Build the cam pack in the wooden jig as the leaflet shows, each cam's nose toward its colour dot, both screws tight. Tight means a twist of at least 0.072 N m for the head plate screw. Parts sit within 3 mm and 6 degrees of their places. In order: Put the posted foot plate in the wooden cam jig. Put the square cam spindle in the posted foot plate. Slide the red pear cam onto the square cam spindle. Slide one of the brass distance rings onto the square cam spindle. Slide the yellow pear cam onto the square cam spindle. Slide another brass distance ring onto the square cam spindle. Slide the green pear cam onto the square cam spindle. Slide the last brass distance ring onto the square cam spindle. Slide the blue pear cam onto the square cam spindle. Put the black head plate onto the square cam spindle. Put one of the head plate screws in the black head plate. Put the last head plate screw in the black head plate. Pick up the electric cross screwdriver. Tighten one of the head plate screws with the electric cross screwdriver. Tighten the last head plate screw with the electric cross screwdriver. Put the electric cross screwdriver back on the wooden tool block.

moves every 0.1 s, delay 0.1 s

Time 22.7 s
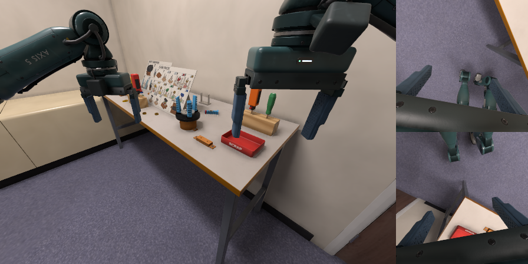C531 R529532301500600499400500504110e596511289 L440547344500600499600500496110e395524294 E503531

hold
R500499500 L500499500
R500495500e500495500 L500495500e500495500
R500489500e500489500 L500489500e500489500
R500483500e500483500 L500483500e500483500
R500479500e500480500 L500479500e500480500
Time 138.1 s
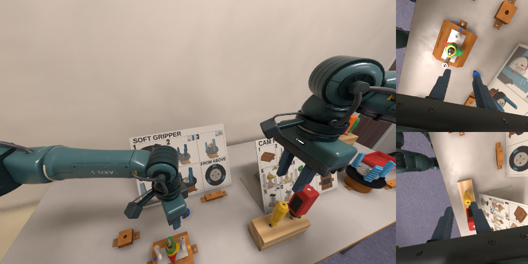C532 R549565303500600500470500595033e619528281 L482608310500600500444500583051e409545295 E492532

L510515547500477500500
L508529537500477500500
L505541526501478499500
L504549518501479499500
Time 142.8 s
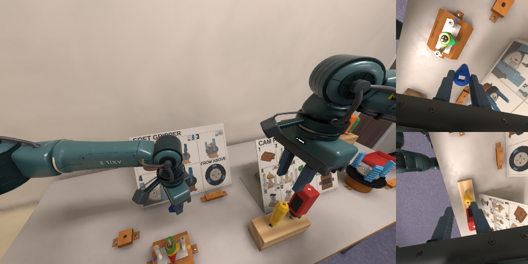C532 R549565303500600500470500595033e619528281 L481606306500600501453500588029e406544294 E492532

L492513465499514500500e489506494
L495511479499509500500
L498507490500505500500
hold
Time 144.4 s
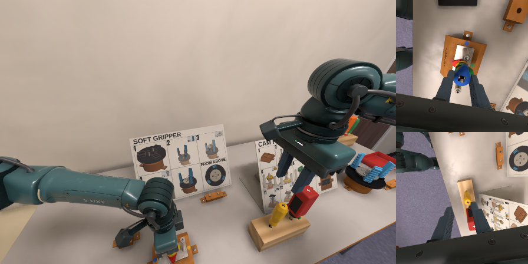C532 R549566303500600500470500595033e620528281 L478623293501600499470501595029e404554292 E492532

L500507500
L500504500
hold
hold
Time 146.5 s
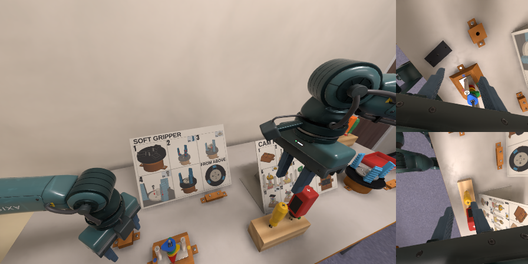C532 R549566303500600500470500595033e620528281 L449615288500600500552500585064e378545269 E492532

L490544463500534501500
L491540466500531501500
L494530474500523500500
L496520483500515500500
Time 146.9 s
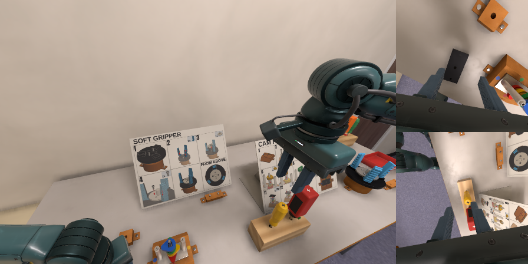C532 R549566303500600500470500595033e620528281 L446632273500600500584500554064e375553264 E492532

L498510492500507500500
hold
L500500500500500500500
hold
L500501500
L500506499
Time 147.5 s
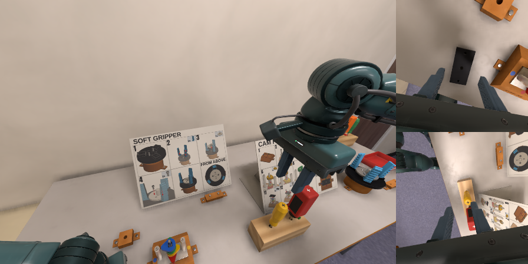C532 R549566303500600500470500595033e620528281 L445634271500600500587500550064e375554263 E492532

L501513499
L501521498
L501526499
L500524499
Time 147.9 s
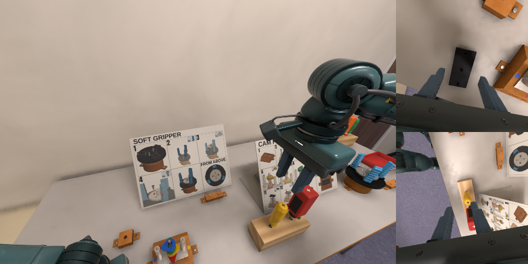C532 R549566303500600500470500595033e620528281 L445642271500600500587500550064e376559264 E492532

L500518500
L500512500e503504503
L500507500
L500503501
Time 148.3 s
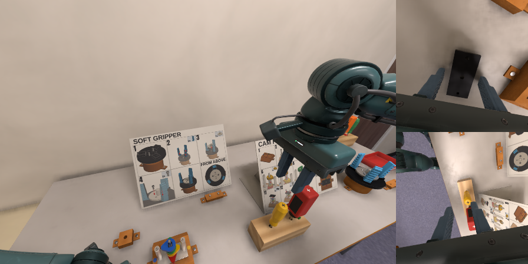C532 R549566303500600500470500595033e620528281 L446647271500600500587500550064e378561265 E492532

L500501500
hold
L500500500500500500472
hold
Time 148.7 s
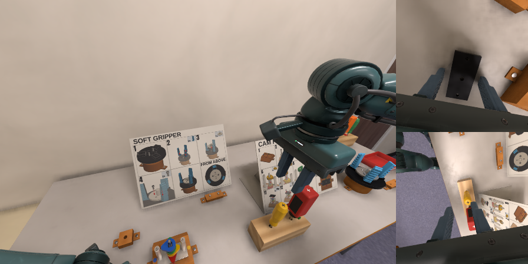C532 R549566303500600500470500595033e620528281 L446648271500600500587500550064e378561265 E492532

hold
hold
hold
hold
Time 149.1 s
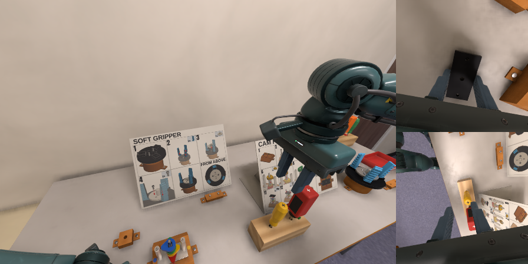C532 R549566303500600500470500595033e620528281 L445648271500600500587500550043e378561265 E492532

L500500500500500500492
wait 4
L500495500
L500489500
L501477503500497500500
L502467507500493500500
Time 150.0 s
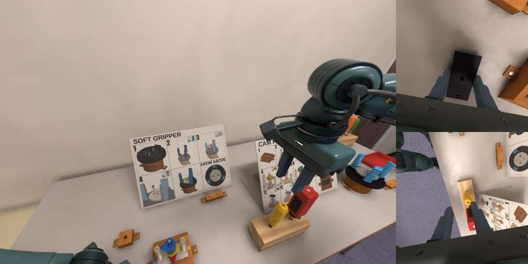C532 R549566303500600500470500595033e620528281 L446643271500600500586500551043e377559264 E492532

L503457515500486500500
L505450520500481500500
L506446524500477500500e501471509
L507445525500475500500
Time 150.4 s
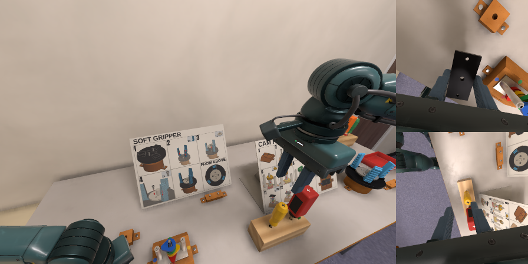C532 R549566303500600500470500595033e620528281 L447623279500600500570500571043e376550266 E492532

L507444527500475500500
L507444527500475499500
L508446526500475499500
L510452524500474500500
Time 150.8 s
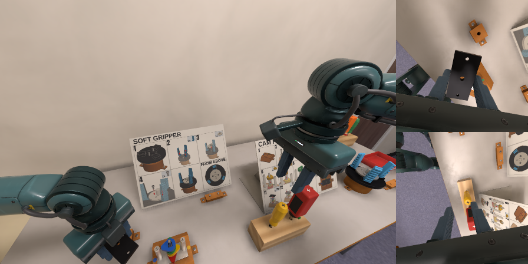C532 R549566303500600500470500595033e620528281 L450600290500600500540500591043e378539269 E492532

L517470518500475500500e517480519
L525491512500475500500
L534515504500475499500
L541532499500475499500
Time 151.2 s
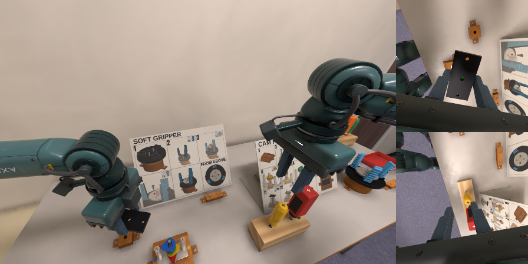C532 R549566303500600500470500595033e620528281 L460595295500600500505500600043e387534279 E492532

L542539495500476499500
L540538495500478499500
L531529496500483499500
L520519497500489500500
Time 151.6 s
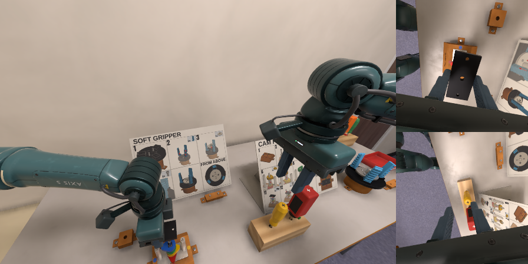C532 R549566303500600500470500595033e619528281 L475610293500600499475501597043e401543291 E492532

L510509498501494500500
hold
L500500500
hold
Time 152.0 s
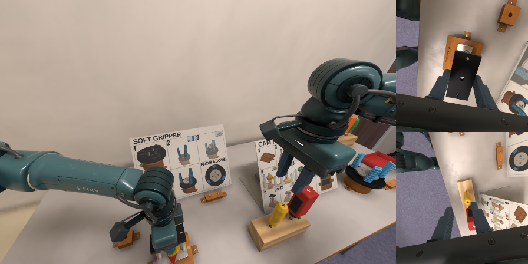C532 R549566303500600500470500595033e620528281 L478612293500600500470500595043e404544293 E492532

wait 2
L500503500
L500507501499500500500
L501510501499501501500
L501512501499501501500
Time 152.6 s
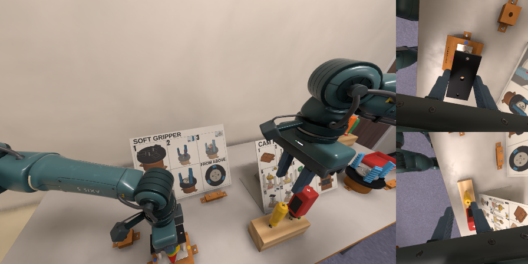C532 R549566303500600500470500595033e620528281 L478614293500600499470500595043e405546293 E492532

L500512500
L500511500
L500511500
L500510500
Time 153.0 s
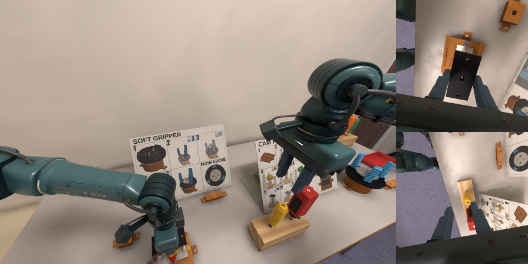C532 R549566303500600500470500595033e620528281 L478619293499600499471501596043e406549293 E492532

L500508500
L500506500
hold
hold
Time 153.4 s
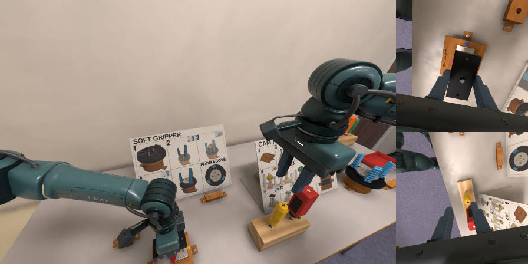C532 R549566303500600500470500595033e620528281 L478622293499600499470501596043e406550293 E492532

hold
R497507505500502500496 L500500500500500500514
R494515511500503500500 L500499500500500500510
R489526520500506500500 L499494500
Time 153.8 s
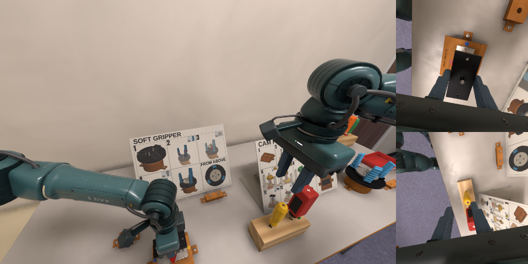C532 R548568304500600500472500596029e619529282 L478622294499600499470501596050e406550293 E492532

R484536527500508500500 L498487500
R481543532500510500500 L490479498
R480546534500511500500 L479473497
R479547535501511500500e478510526 L463473495e463478478
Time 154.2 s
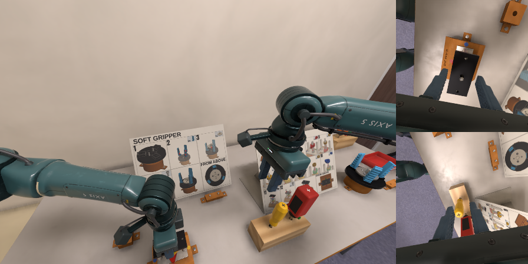C532 R542583315500600499483501599029e612533292 L476616293499600499471501596053e401545291 E492532

R479547535501511500500 L451476493
R479547536501511500500 L443478491
R479547536501511500500 L441479491
R479547535501511500500 L441479491
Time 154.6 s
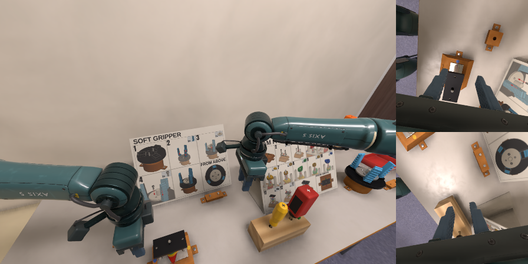C532 R533603330500600499499501600029e601539303 L455606290499600499470501596053e380539273 E492532

R479547535501511501500 L441480491
R480546534500511501500 L443480491
R482541531501510500500 L447482491
R486531524501508500500 L459486493499500502500
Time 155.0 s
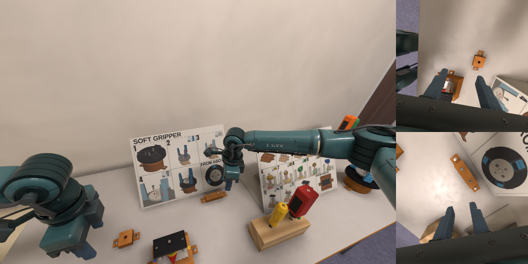C532 R524622344500600499515501599029e588549310 L432597286500600499470501596053e367538245 E492532

R491520516501505500500 L473491496
R496510509 L488496499
L496499500
L499500500500500500500
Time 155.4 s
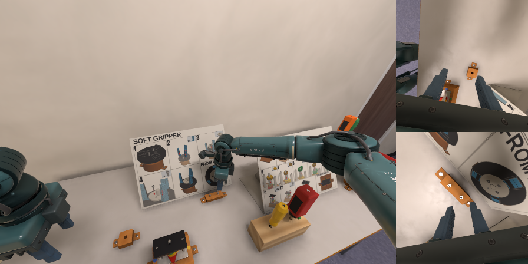C532 R521630350500600500521500598029e583552312 L422594285499600499471501596053e365539238 E492532

hold
hold
R499506500
R498514499500501500500
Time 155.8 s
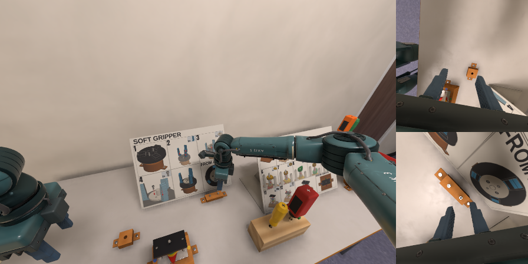C532 R521629350500600500521500598029e583552312 L422594285499600499471501596053e365539238 E492532

R498522498
R499526499
R500524499
R500518500e496506500
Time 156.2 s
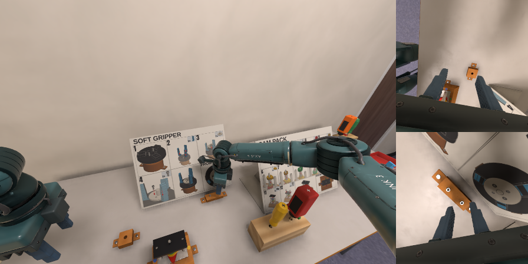C532 R520639349500600500522500598029e580557312 L422594285499600499471501596053e365539238 E492532

R500511501e496502501
R499507500
hold
R500501500
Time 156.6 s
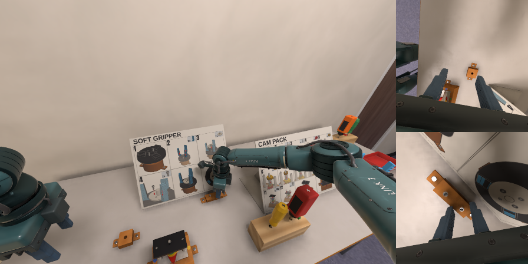C532 R520643349500600500522500598029e579558312 L422594285499600499471501596053e365539238 E492532

hold
R501500500500500500470
hold
R500500500
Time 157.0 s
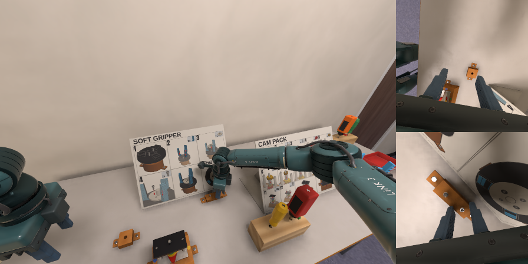C532 R520643349500600500522500598019e579558312 L422594285499600499471501596053e365539238 E492532

hold
hold
hold
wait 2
R500495500
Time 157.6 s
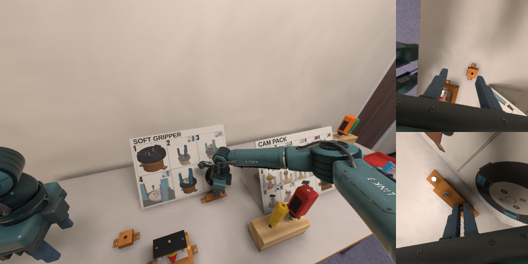C532 R520643349500600500522500598008e579558312 L422594285499600499471501596053e365539238 E492532

R499488499
R498474498500498500500
R497461495500495500500
R495449493500492500500
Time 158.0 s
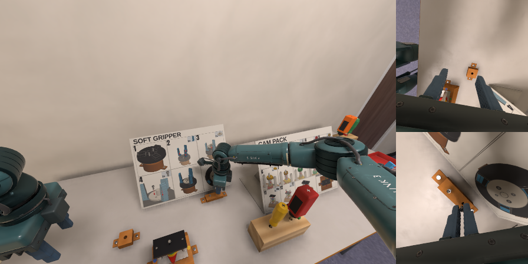C532 R520633348500600500518500598008e582553312 L422594285499600499471501596053e365539238 E492532

R493444490500491500500
R489448484499490500500
R485457476499490500500
R478473465499489500500
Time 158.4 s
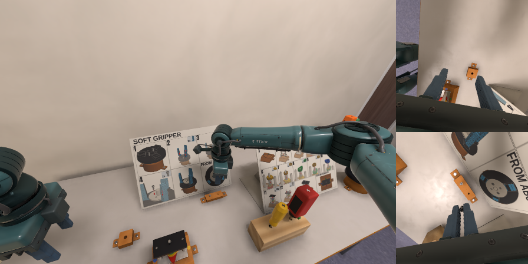C532 R515612342500600500505500600008e584544312 L422594285499600499471501596053e365539238 E492532

R471486456500489500500
R467496450500489500500e480496507
R466499448500490500500e475496508
R466501448499490500500 L500500500
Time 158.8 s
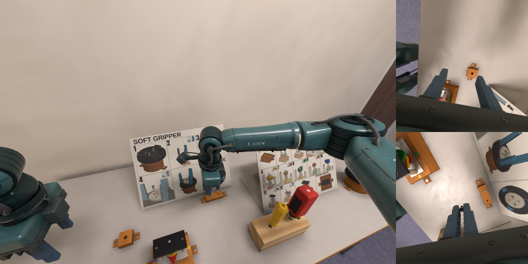C532 R503609322500600501489499599008e577541315 L422594285499600499471501596053e365539238 E492532

R466502448499489500500
R468505451499490500500
R472509456500491500500
R479512467500493500500
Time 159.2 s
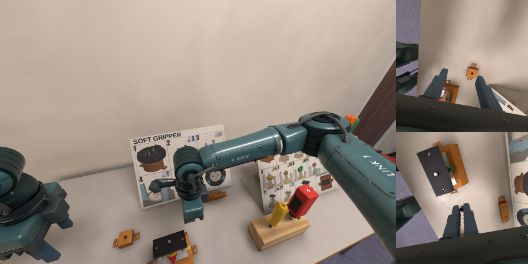C532 R490611301501600500475500597008e563543318 L422594285499600499471501596053e365539238 E492532

R487511480500495501500
R494507491
hold
hold
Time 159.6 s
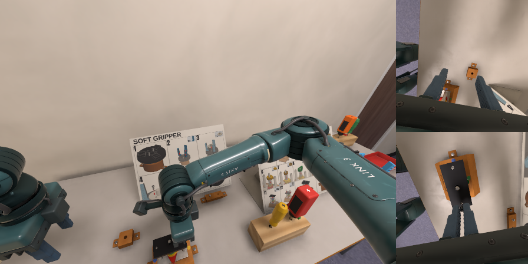C532 R487614296500600500471500596008e558545318 L422594285499600499471501596053e365539238 E492532

R500500500
hold
R501503500
R501505500
R501506500
R501506501
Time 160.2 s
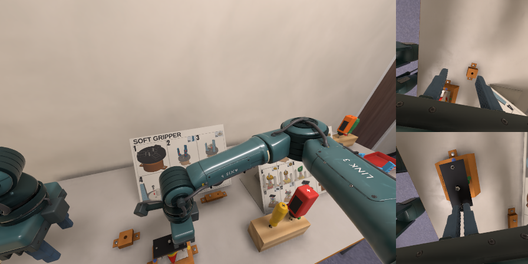C532 R487615296500600500471500596008e558546318 L422594285499600499471501596053e365539238 E492532

R501506501
R500506500
R500506500
R500506500
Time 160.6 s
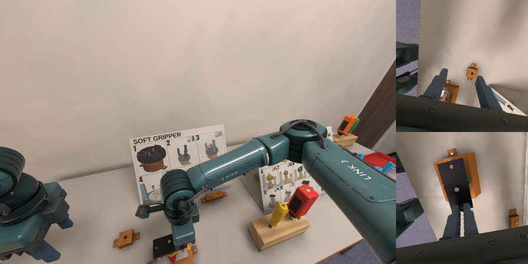C532 R487618296500600500471500596008e558547318 L422594285499600499471501596053e365539238 E492532

R500505500
R500504500
hold
R500500500
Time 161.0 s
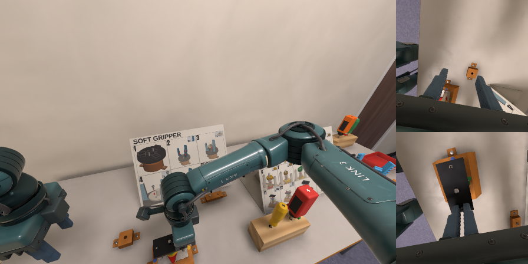C532 R487619296500600500471500596008e558548318 L422594285499600499471501596053e365539238 E492532

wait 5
R500500500500500500514
R500500500500500500510
hold
hold
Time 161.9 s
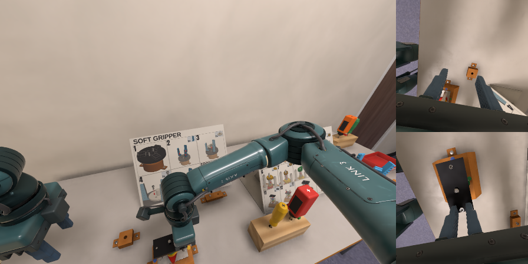C532 R487619296500600500471500596018e558548318 L422594285499600499471501596053e365539238 E492532

R500499500
R501494501
R502487504500502500500
R506480513500507500500
R512477524500513500511
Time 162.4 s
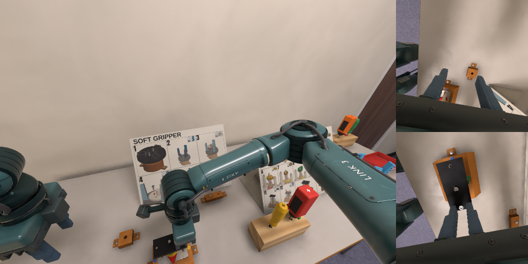C532 R488616297500600500473500596018e560546318 L422594285499600499471501596053e365539238 E492532

R518481537500519500500
R523488546500522500500
R525495552500524500500
R526499553500525500500
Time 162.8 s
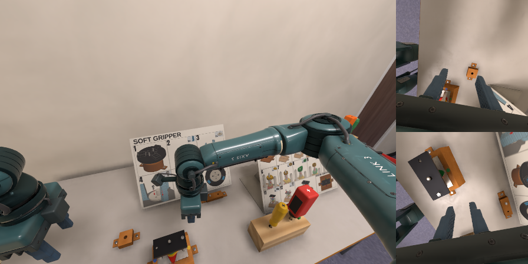C532 R495609313500600500500500600029e572542316 L422594285499600499471501596053e365539238 E492532

R526502553500525500500
R525505551500525500500
R522515544500525500500
R517526536501524500500
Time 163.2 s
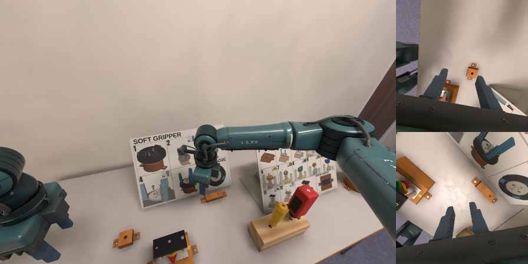C532 R506610335500600500535500594029e578544314 L422594285499600499471501596053e365539238 E492532

R512538526501523499500
R508542517501521500500
R505535510500515500500e495514500
R503523506500510500500
